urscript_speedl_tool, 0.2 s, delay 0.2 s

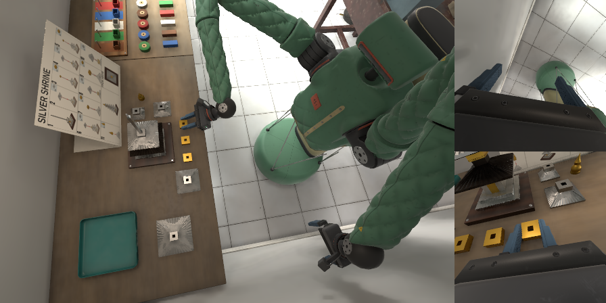R -121 862 402, -87 47 -15, -17 0 99, 35. L 393 750 -81, 0 100 0, -38 0 93, 110. Base. Camera 880, 8 95 30, 100 -9 0

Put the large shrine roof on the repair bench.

speedl(in_tool([0.008, -0.003, -0.006, 0.00, 0.00, 0.00]), a=5) # right
rq_move(131) # right
speedl(in_tool([0.000, 0.000, 0.000, 0.00, 0.00, 0.00]), a=5) # left
rq_move(0) # left
set_base([0.000, 0.000, 0.00])
